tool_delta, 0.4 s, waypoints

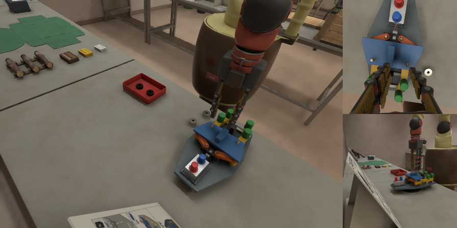R 180 357 371, 0 100 -1, -85 1 52, 41. Base. Camera 504, 6 70 71, 100 -8 0

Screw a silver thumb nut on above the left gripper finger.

R418551515500499444500 B500500500
